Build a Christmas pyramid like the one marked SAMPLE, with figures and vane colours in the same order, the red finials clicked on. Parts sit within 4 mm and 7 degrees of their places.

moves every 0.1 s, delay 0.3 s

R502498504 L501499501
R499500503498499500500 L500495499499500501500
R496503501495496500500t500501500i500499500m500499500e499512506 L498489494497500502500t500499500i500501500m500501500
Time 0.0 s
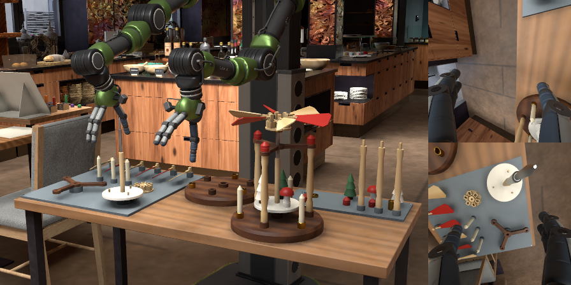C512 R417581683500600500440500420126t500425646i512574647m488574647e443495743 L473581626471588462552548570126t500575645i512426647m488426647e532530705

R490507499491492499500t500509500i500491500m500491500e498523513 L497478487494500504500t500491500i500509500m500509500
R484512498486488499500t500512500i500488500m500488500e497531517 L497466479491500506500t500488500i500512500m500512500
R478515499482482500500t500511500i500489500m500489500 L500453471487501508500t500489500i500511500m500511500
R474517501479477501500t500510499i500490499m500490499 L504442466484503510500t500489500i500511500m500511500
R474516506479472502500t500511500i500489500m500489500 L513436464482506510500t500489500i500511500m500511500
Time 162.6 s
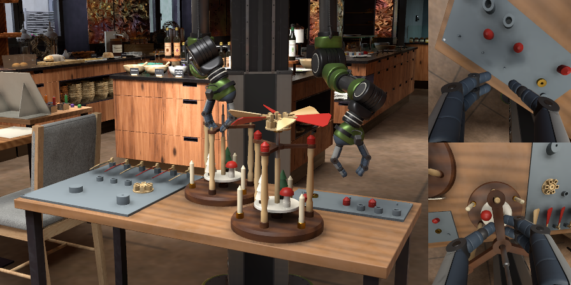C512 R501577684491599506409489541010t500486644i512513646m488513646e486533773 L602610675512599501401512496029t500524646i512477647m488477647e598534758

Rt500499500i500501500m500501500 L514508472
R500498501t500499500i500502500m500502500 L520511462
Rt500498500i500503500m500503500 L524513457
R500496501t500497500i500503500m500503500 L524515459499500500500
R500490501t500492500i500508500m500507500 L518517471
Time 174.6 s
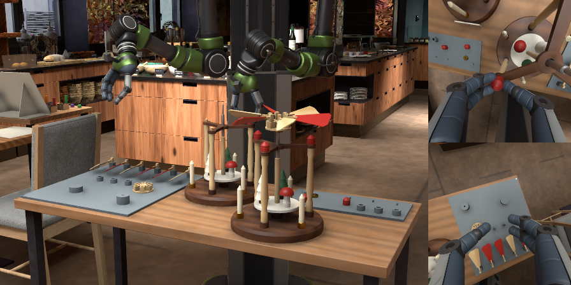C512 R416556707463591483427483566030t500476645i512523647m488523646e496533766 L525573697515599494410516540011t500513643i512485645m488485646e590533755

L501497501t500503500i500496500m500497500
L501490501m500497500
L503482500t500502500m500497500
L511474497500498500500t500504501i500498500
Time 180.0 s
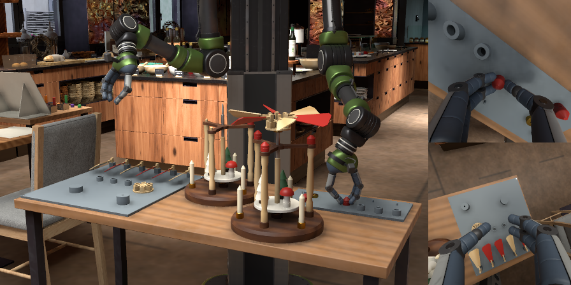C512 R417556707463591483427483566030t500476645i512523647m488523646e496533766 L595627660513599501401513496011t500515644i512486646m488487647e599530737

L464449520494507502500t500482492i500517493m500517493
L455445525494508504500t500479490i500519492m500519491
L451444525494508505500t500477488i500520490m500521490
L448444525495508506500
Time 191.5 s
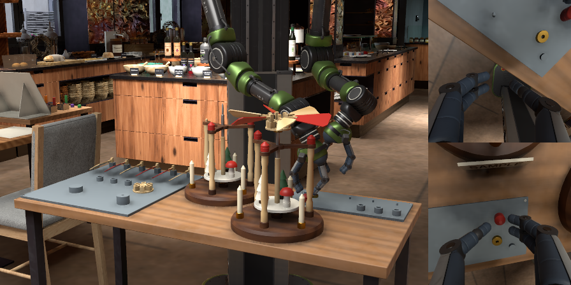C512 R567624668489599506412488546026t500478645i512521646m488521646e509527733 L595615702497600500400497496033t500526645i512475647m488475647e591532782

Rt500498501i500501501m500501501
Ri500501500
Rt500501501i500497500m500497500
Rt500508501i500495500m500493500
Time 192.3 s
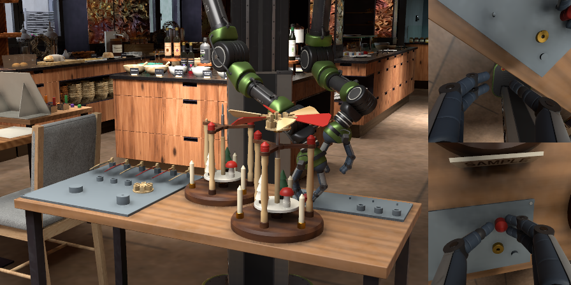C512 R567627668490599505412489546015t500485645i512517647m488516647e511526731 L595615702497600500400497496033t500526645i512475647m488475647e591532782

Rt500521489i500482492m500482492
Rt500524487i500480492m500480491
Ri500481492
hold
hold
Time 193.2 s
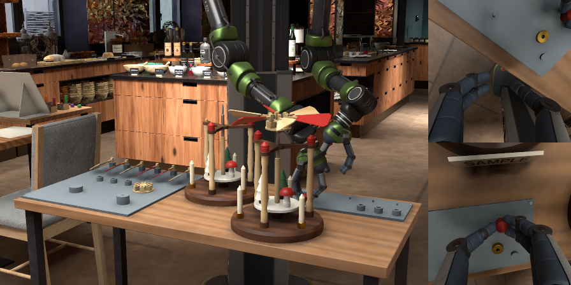C512 R567628668489599506412488546010t500487644i512515646m488515646e511526731 L595615702497600500400497496033t500526645i512475647m488475647e591532782

R487460516
R480454523498499500500
R474446528499498499500
R470439530
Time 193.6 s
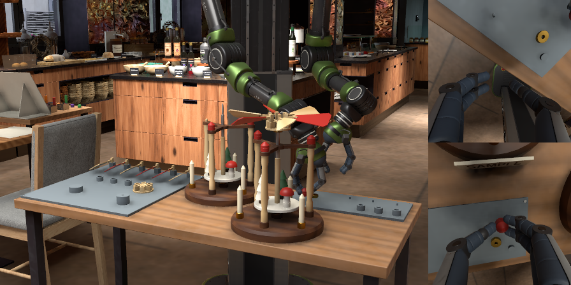C512 R566620670490599505412489546010t500487644i512515646m488515646e505529738 L595615702497600500400497496033t500526645i512475647m488475647e591532782

R469432529501497497500
R469428528501496495500t500521489
R468427527502494494500
R466429528502493494500
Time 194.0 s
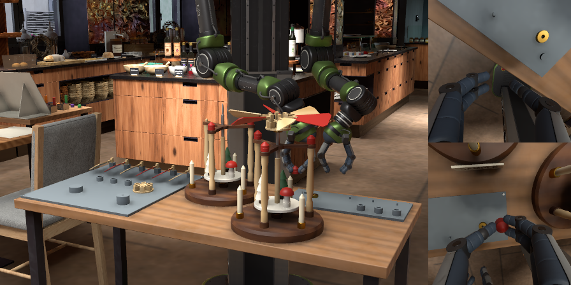C512 R559605677491600503411490545010t500487644i512515646m488515646e496533750 L595615702497600500400497496033t500526645i512475647m488475647e591532782

R459433529503492495500
R452439530503491496500
R443448530504490496500
R437457531505489497500
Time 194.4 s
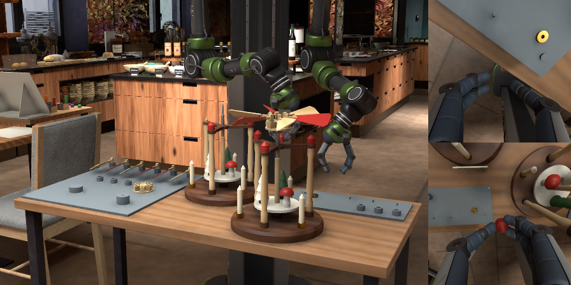C512 R549582686497600504408496539010t500487644i512515646m488515646e486534762 L595615702497600500400497496033t500526645i512475647m488475647e591532781

R431468531504488497500
R428477532503488498500
R426491531499489502500
R428503529496492506500
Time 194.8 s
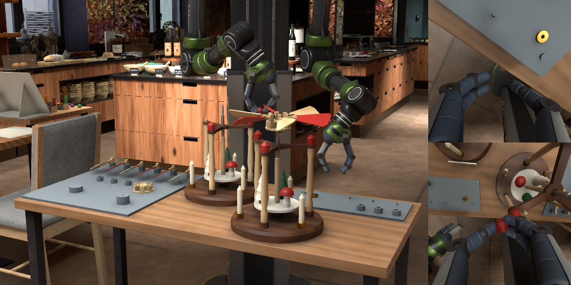C512 R532563695502600507404500530010t500487644i512515646m488515646e482533773 L595615702497600500400497496033t500526645i512475647m488475647e591532781

R436516525495494510500
R447523521495497512500
R463526514497498511500
R477524509498499508500
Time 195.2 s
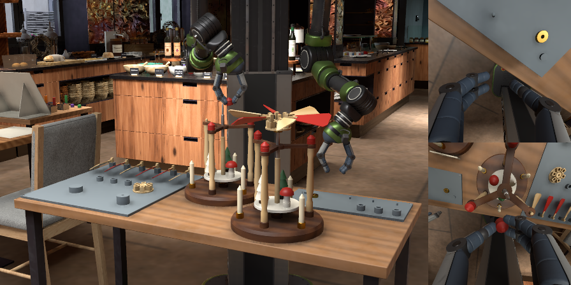C512 R508559705501600507402500518010t500487644i512515646m488515646e485531786 L595615702497600500400497496033t500526645i512475647m488475647e591532781

R488517504
L500500500
hold
hold
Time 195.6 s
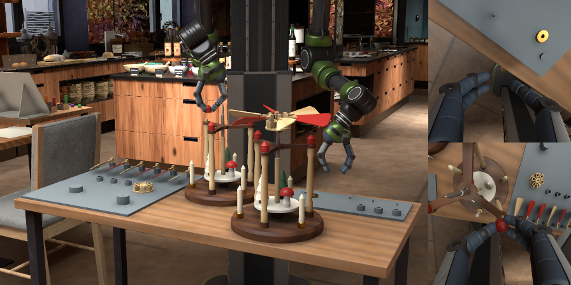C512 R493567711489599502402489515010t500487644i512515646m488515646e490527796 L595615702497600500400497496033t500526645i512475647m488475647e591532781

hold
hold
hold
Rt500520490
R501500500
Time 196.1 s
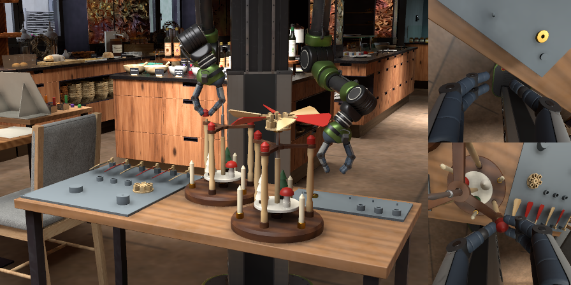C512 R492568711488599502402488515010t500487644i512515646m488515646e491527797 L595615702497600500400497496033t500526645i512475647m488475647e591532781

hold
hold
Rm500480490
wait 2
R500500500500500501500
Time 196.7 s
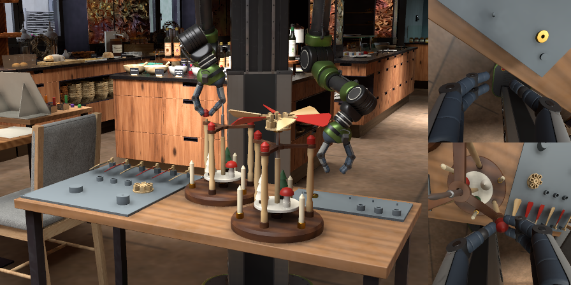C512 R492569711488599502402488515010t500487644i512515646m488515646e490527797 L595615702497600500400497496033t500526645i512475647m488475647e591532781

R501502500499500503500
R502503500499500504500
R501504501
R501504501
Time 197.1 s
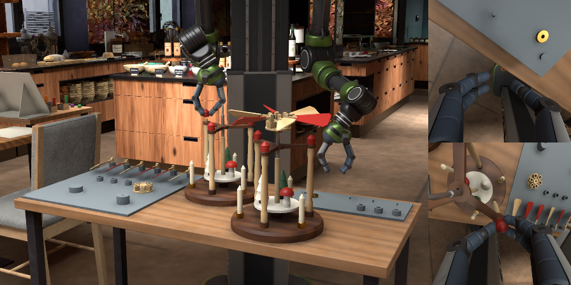C512 R492569711488599502402487515010t500487644i512515646m488514646e490527797 L595615702497600500400497496033t500526645i512475647m488475647e591532781

R500505501
R500505501
R500506501
R500506501
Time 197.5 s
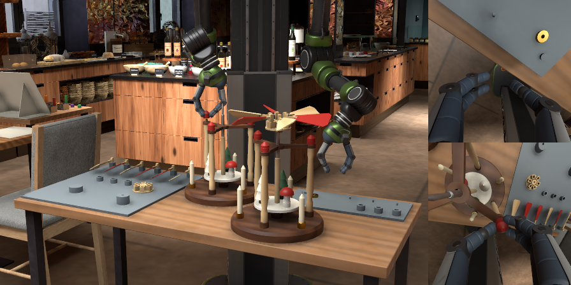C512 R492570711485599501402485515010t500487644i512515646m488514646e489527798 L595615702497600500400497496033t500526645i512475647m488475647e591532781

R500507501
R500505501
hold
hold
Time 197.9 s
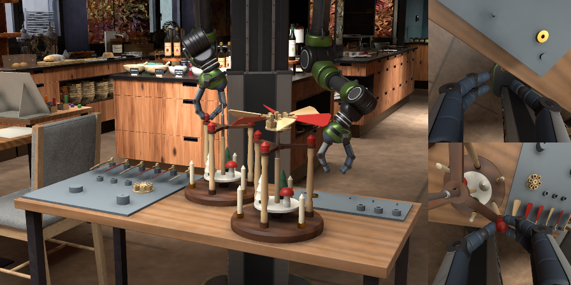C512 R492572711484599501402484515010t500487644i512515646m488514646e488526798 L595615702497600500400497496033t500526645i512475647m488475647e591532781

hold
R500503500501500500500t500520491i500480491m500480491
R500505500
R499507500
R499510501
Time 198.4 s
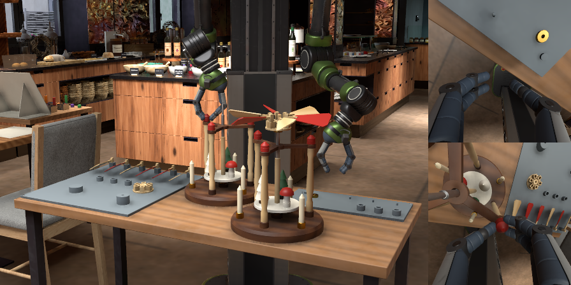C512 R493573711484599501402484515010t500487644i512515646m488514646e488526798 L595615702497600500400497496033t500526645i512475647m488475647e591532781

R499512501
R499513501t500522488i500482492m500481492
R499514501
R499500500
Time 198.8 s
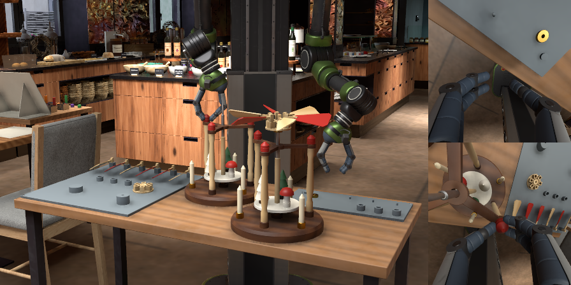C512 R493573711484599501402484515010t500488643i512514645m488515645e488527798 L595615702497600500400497496033t500526645i512475647m488475647e591532781

hold
hold
hold
hold
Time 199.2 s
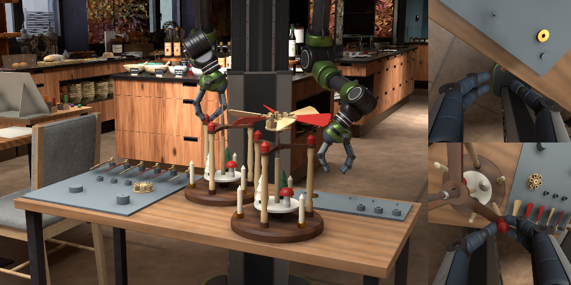C512 R493573711484599501403484515010t500489642i512516645m488516646e488527798 L595615703497600499400497496033t500526645i512475647m488475647e591532781

hold
Lt500502500i500499500m500499500
Lt500512503i500489503m500489503
Lt500525504i500475504m500475504
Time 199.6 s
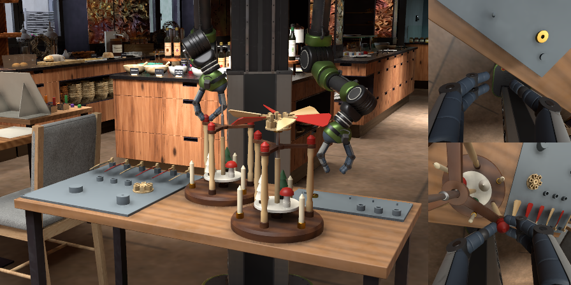C512 R492573711484599502402484515010t500489643i512516645m488516646e488527797 L595615702497600500400497496033t500526645i512475647m488475647e591532781

Lt500539501i500461501m500460501
Lt500537498i500462497m500462497
Lt500526496i500473496m500473496
Lt500513497m500487497
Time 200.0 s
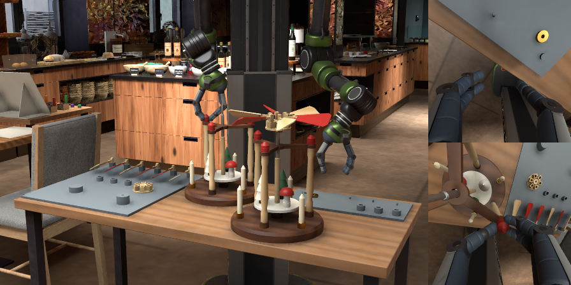C512 R492573711484599502402484515010t500489643i512516645m488516646e488527797 L595615702497600500400497496065t500542649i512459650m488459650e591532781

hold
hold
R500500502t500513494i500488496m500488496 L496501495
Rt500502499i500498499m500498499 L490502489t500496500i500505500m500504500
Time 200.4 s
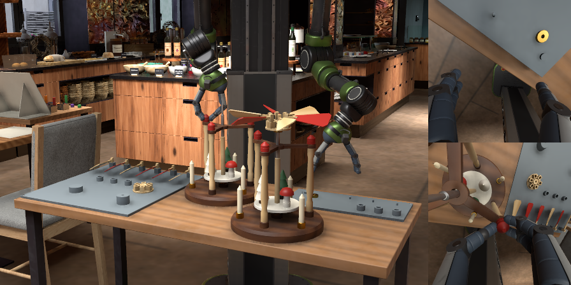C512 R492573711484599502402484515010t500489643i512516645m488516646e488527797 L595615702497600500400497496126t500575646i512426647m488427647e591532781

R500499501t500499500i500501500m500501500 L482503481t500488500i500513500m500512500
Rt500498500i500502500m500502500 L475504473t500488500
R500498500t500497500i500503500m500503500 L467505464t500489499i500510499m500510499
R500497500t500497500i500503500m500503500 L461507459t500489499i500510499m500510499
R500490500i500503500m500503500 L461509460t500489500i500511500m500510500
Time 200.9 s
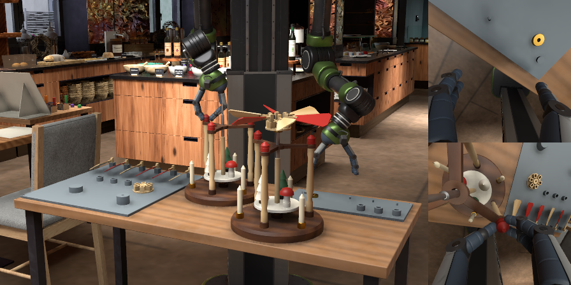C512 R493573711484599502402484515013t500487643i512517646m488517646e488527798 L593616699497600500400497496122t500570646i512431647m488431647e593532779

R498483499t500497500 L466512465t500488500i500512500m500511500
R491480492501504500500t500495501 L476515476t500487498i500513498m500512499
R480483484502508499500t500492502i500504501m500504501 L486515486t500488494i500512494m500511496
R464498473503514498500t500484502i500513501m500512501 L494511494t500487488i500513488m500512490
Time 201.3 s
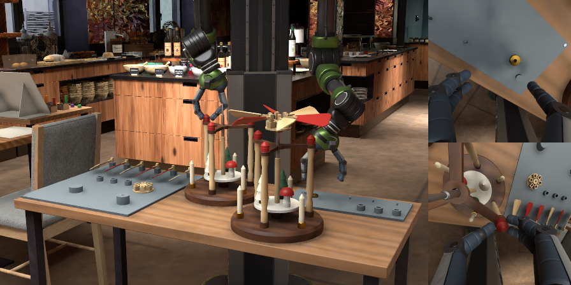C512 R493571711484599502402484515020t500483643i512520646m488521646e488527797 L580618685498600500400498496090t500554645i512447647m488446647e597534765

R450515466503518497500t500478501i500520500m500520500 L498506498t500488486i500512486m500513485
R439531466502521496500i500517500 Lt500489490i500511490m500511488
R434540471501522496500t500489500 Lt500490495i500509495m500510493
R434547481499521496500 Lt500499499i500500499m500499500
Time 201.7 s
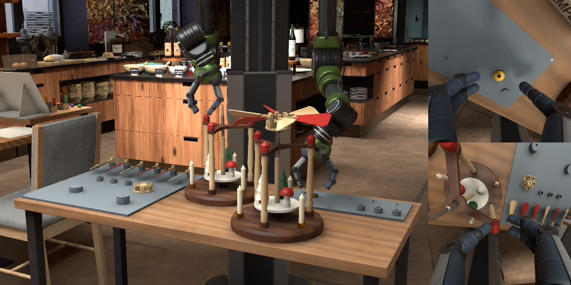C512 R487567706486599505404485522032t500475645i512525647m488525647e491529790 L575623680498600500400498496062t500540640i512462641m488460643e597534760

R435552490497521497500i500502500 Lt500491495i500507497m500507497
R438556500496520498500 Lt500497498i500502499m500502499
R442558507496520500500 Lt500491497i500507498m500507497
R450555513496518501500 Lt500502502i500499501m500500501
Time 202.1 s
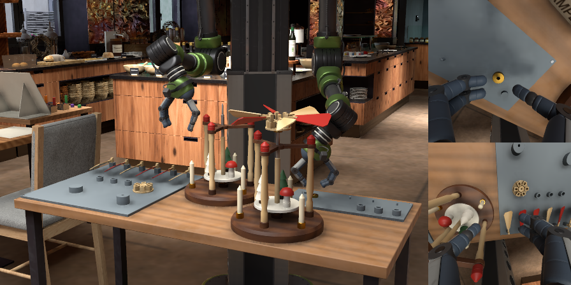C512 R464581695494599509412490547067t500458645i512541647m488541646e493533773 L575623680497600500400497496040t500529630i512472631m488471632e597534760

R458550516496516502500 Li500499501m500500501
R469540516497512502500 Lm500499501
R479529514498509502500
R489517510
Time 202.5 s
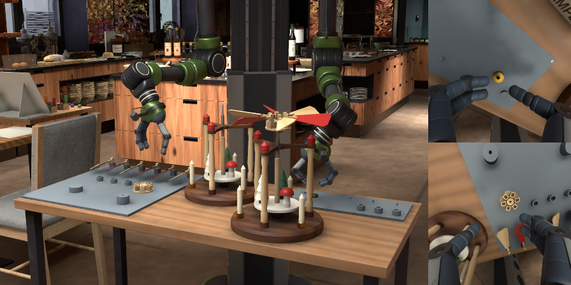C512 R447597696498600507423494564067t500457645i512542646m488542646e492534768 L575623680497600500400497496029t500522628i512477629m488476629e597534760

hold
hold
hold
hold
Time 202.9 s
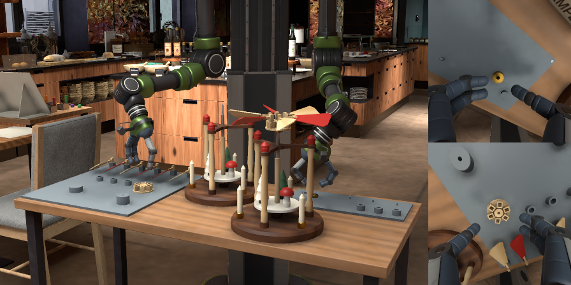C512 R438609701497600504432495573067t500457645i512542646m488542646e492534766 L575623680497600500400497496034t500526629i512475630m488475631e597534760

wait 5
L501501501
L501503501
L501505500
L500507500
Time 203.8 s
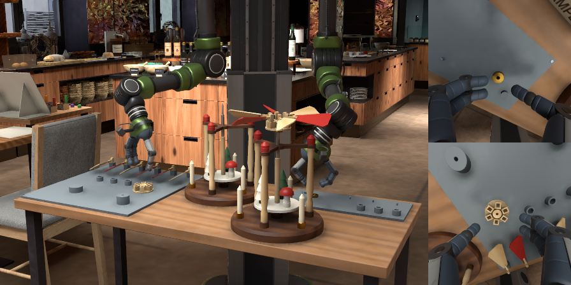C512 R438609701497600504432495573067t500457645i512542646m488542646e492534766 L575623680497600500400497496034t500526629i512475630m488475631e597534760

L500507500
L500507501
L500507501
L500507501
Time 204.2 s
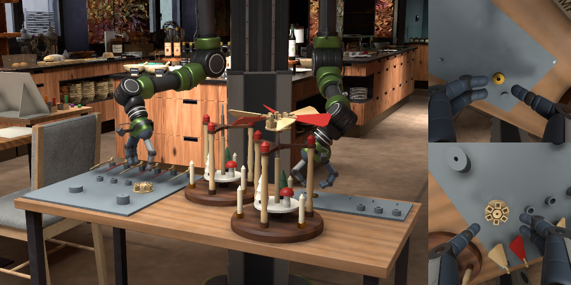C512 R438609701497600504432495573067t500457645i512542646m488542646e492534766 L575625680497600500400497496034t500526629i512475630m488475631e597534759

L500507501
L500507501
L501507501
L501507501
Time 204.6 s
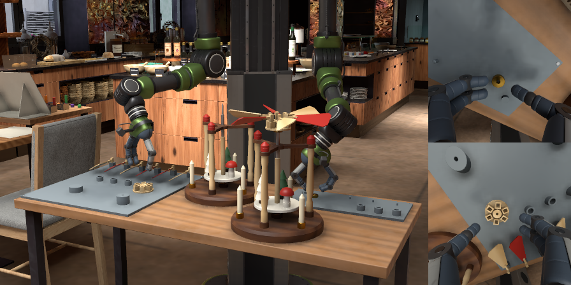C512 R438609701497600504432495573067t500457645i512542646m488542646e492534766 L575628680497600500400497496034t500526629i512475630m488475631e597534758

L501507501
L500507501
L500507501
L500506501
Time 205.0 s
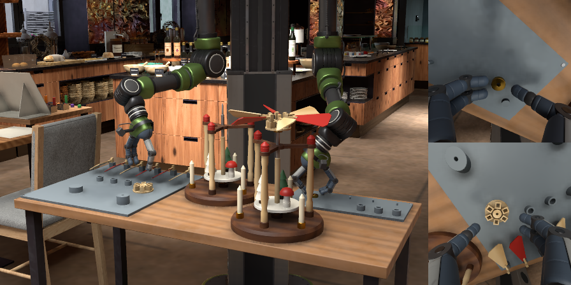C512 R438609701497600504432495573067t500457645i512542646m488542646e492534766 L575630680497600500400497496034t500526629i512475630m488475631e597534756

hold
L500499501
hold
hold
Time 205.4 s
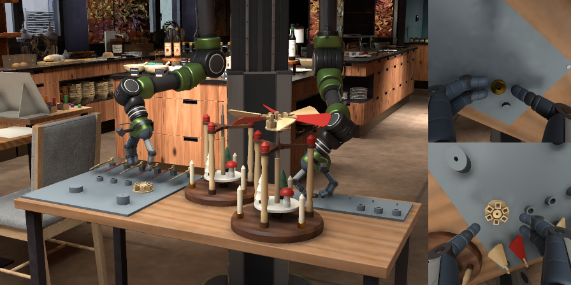C512 R438609701497600504432495573067t500457645i512542646m488542646e492534766 L575632680497600500400497496034t500526629i512475630m488475630e597534755

hold
hold
hold
Lt500495500i500505500m500505500
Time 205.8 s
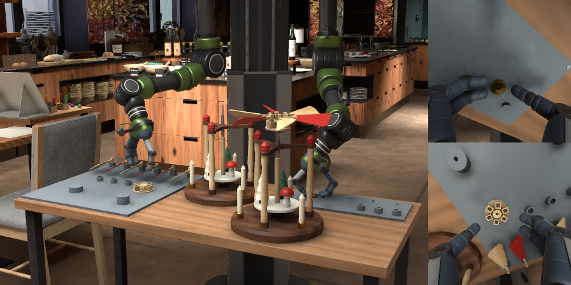C512 R438609701497600504432495573067t500457645i512542646m488542646e492534766 L575632680497600500400497496034t500526629i512475630m488475630e597534755

Lt500488500i500512500m500512500
Lt500488500i500512500m500512500
Lt500496500i500502500m500502500
Lt500498499i500502499m500501499
Lt500496497i500503498m500503498
